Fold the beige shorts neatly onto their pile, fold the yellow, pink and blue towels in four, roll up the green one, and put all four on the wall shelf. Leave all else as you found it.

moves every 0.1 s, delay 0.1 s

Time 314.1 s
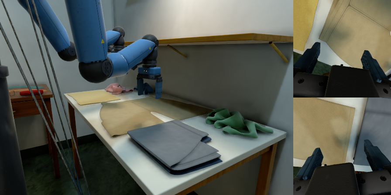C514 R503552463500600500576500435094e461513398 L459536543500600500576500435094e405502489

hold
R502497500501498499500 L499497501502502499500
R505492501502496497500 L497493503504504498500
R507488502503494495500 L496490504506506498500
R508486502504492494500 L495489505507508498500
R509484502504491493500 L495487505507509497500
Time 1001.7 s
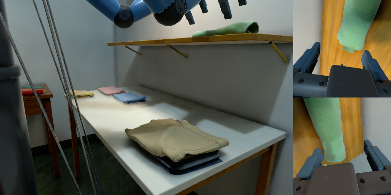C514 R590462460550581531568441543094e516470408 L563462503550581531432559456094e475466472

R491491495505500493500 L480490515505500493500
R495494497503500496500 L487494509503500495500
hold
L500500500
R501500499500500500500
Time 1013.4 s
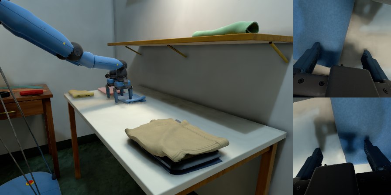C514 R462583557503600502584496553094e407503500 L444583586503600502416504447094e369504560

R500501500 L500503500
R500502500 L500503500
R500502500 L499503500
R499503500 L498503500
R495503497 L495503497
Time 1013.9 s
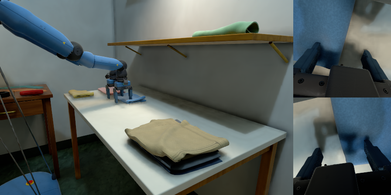C514 R462584557504600502584496553094e408502500 L444584586503600503416504447094e370503560

R490502494 L490503494
R487502491 L486503492
R487502491 L485503491
R487502491 L486504491
R487503491 L487504491
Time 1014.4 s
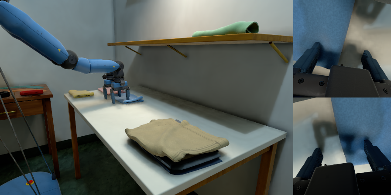C514 R458584554504600503584495553094e402512495 L440585583504600503416505447094e363513557

R488503492 L486504492
R488503492 L486504492
R487503491 L486503491
R488503492 L487504492
R492503494 L491504495
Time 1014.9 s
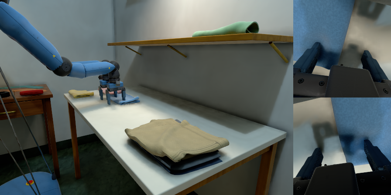C514 R451585550504600503584495553094e396521489 L433585578504600503416505447094e355521554

R496503497
hold
hold
R495503497 L494503497
R488503492 L487503492
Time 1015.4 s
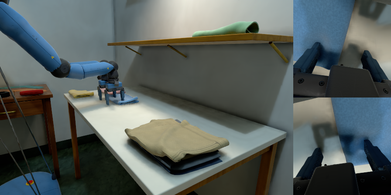C514 R450585549505600503584495553094e394523488 L432585578504600503416505447094e353523553

R484503489 L483503489
R482503488 L481502488
R482503488 L481503488
R482503488 L481503488
R482503488 L482503489
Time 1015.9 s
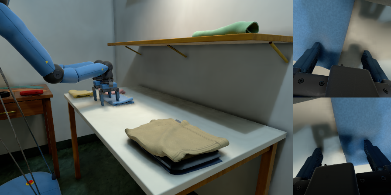C514 R442585544505600503584495553094e388529482 L423585572504600503416505446094e345529550

R482503488 L482504489
R482503488 L481503489
R482503488 L481503488
R482503488 L481504488
R482503488 L481503488
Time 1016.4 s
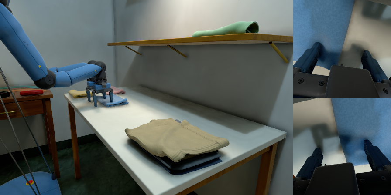C514 R433585538505600503584494553094e380534475 L415585567504600503416505447094e336535546

R482503488 L482503488
R482503488 L482504489
R482503488 L481504489
R482503488 L481503488
R483503488 L481503488
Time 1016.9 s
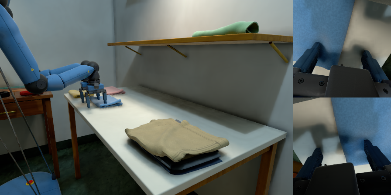C514 R423585532505600503584494553094e374538469 L406585561504600503416505447094e327538543

R483503488 L481504488
R482503488 L481504489
R482503488 L481503489
R482503488 L481503488
R482503488 L481503488
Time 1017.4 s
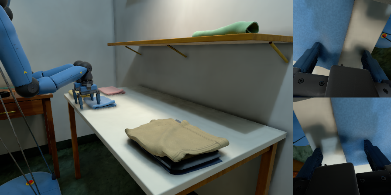C514 R415585527505600503584494553094e367541462 L396585555504600503416505447094e318541540

R482502488 L481503488
R482503488 L482503488
R482503488 L482503488
R482502488 L481503489
R482503488 L481503489
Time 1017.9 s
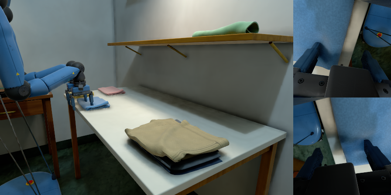C514 R406585521505600503584494553094e361543454 L388585550504600503416505446094e308543538

R482503488 L481503488
R482502488 L481503488
R482503488 L481503488
R483503489 L481503488
R483502489 L482503489
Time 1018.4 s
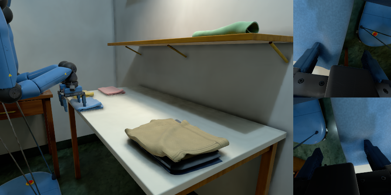C514 R397585515505600503584494553094e356543446 L378585544504600503416505446094e299543536

R485503490 L485503491
hold
hold
hold
R499504499501500498500 L499505500501500498500
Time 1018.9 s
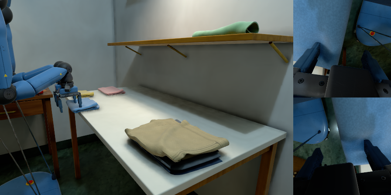C514 R392585513505600503584495553094e354543442 L374585541504600503416505446094e294543536

R499506499504500494500 L499506500504500494500
R500507500505500492500 L499507500505500492500
R500507500505500492496 L499507500505500492497
R501507500505500492500 L500507501506500492500
R501506501506500492495 L501507501506500492500
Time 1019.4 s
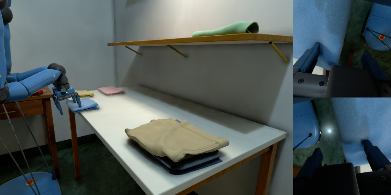C514 R392587513519598511583478552094e351543435 L374587541518598512418522448094e286543536

R501506501506500492500 L501506501505500492496
R502506501506500491500 L501506501505501491497
R502505501505500491500 L501506501505501491500
R502504501505500492495 L501505501505500492495
R503504501506500492500 L501505501506500492500
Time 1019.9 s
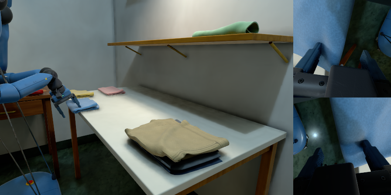C514 R393589513536591522577458549085e349541425 L375589542536591522423542452084e276541539

R503505501506500491495 L502505501506500492495
R503504502506500491500 L502504502505500491500
R503504502506500491495 L503504502505500491496
R504504503506500492500 L503504503506500491500
R504504503505500492495 L504504503506500492495
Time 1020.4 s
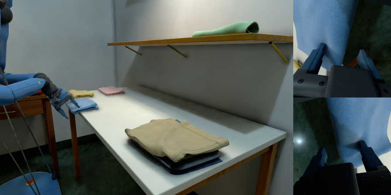C514 R395590514551580532568440543075e350539418 L377590543551580532432560457075e270539543

R504503503505500491500 L505504503505500492500
R504503503506499491495 L504503503505500491494
R505502503506499492500 L504502503505500492500
R504502503504500493491 L504502503505500493492
R504500503503500495500 L504501503503500495500
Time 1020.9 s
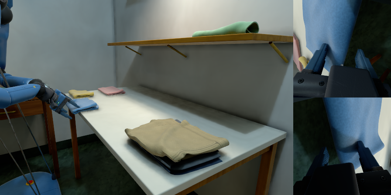C514 R397590515563566540556425536059e352538414 L379590544563566540444575464058e268537547

R504501502501500498492 L503501503501500498492
R504499502501500499500 L503499503501500499500
R504499502500500500491 L503500503501500500491
R504498503500500500500 L503499503501500500500
R504498502501501499490 L503499503500500500492
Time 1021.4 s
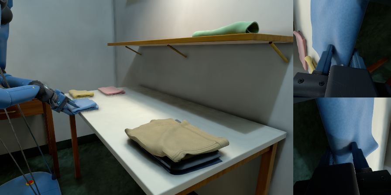C514 R399588516566562542552421533041e352538413 L380589545567561542448579467041e268537547

R504498502501500499490 L504498503500500500500
R503499502500500500493 L503498503500500500490
R503498502 L503498502500500500490
R503498502499500501492 L502499502500500501494
R504498502 L503498502
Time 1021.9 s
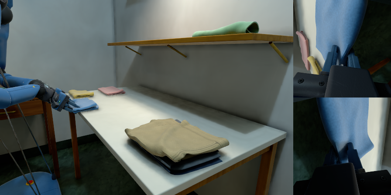C514 R400586517567560543551420532020e352538414 L382586546568560543449580468020e268537547

R503498502500500500490 L502498502500500500490
R503497502500500500490 L502497502500500500490
R503497502 L502498503
R504498502 L502499502
hold
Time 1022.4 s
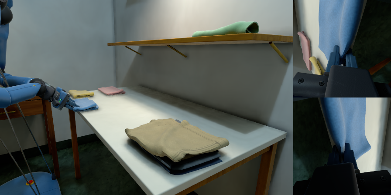C514 R400585518567561543551421533013e351538414 L382585546568560542449580468015e268538546

R503500501500501500490 L501500502500499500506
R501501500500501500500 L501500502500499500490
R501501500500501500495
R501501500500500500495
R501501500500500500495 L502500501500500500493
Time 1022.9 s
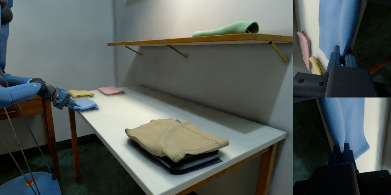C514 R401584518567561543551420533011e351538415 L383584546567560542449580468011e268538546

L501502501500500500495
L500502501500499500495
L500502501500499500495
hold
hold
hold
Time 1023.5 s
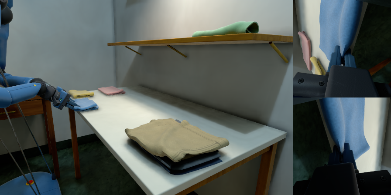C514 R401584518567560543551420533011e351538415 L383584546568560543449580468011e268538546

R501497500 L500497501
R501492500 L500493502499500502500
R502490500500501501500 L501491502
R502489501 L501489501
R502487501499500500500 L501488501500499501500
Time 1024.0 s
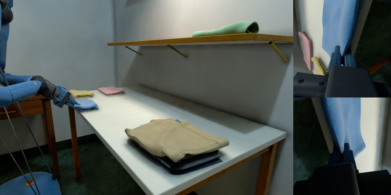C514 R401582518567561543552421533011e351538414 L383582547567562542448579467010e268538545

R502486501499500501500 L502487502
R503486501 L504486503499500501500
R504485502 L504484503
R504484502499501501500 L504483503
R505483503 L505483504500499501500
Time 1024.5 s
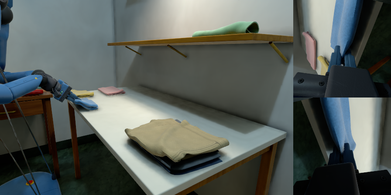C514 R403574519566563542553422533011e350538416 L385574548566563541446577466010e269538544

R507482504 L507482505499499502500
R509481505499500501500 L509481506
R512480507 L511481508500500501500
R514479508499500501500 L513480509500500501500
R515479509 L514478509499500501500
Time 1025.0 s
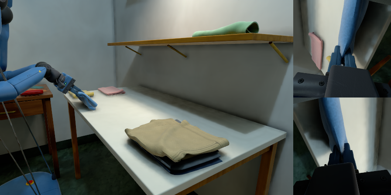C514 R408563522564565541555424535011e349540422 L390564551564565541445576466010e274540541

R515477510499501501500 L515477510499499501500
R516476510 L515477511499499501500
R516475510500500501500 L516476511
R516475510 L516474510
R516473509 L515473510
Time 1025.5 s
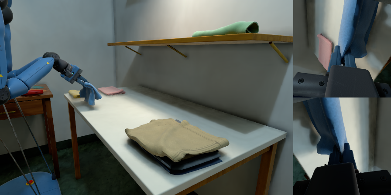C514 R416550528563566540556425535011e351543435 L398551556563567540444574464010e286543537

R516471510500501499500 L516471511
R517471510 L516471511501500499500
R517470510501500499500 L517470511
R517469510501500498500 L517470511501500499500
R517469510 L516469511501499499500
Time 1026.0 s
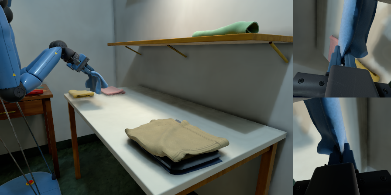C514 R425535533564565541555424535011e358543450 L407535562564566540444575465010e303543536

R516470510 L516470511501499498500
R515471510501500499500 L515471511
R515472509501500498500 L514472510501500499500
R514474508501501498500 L513474509501500499500
R513475507501501498500 L513475509501500498500
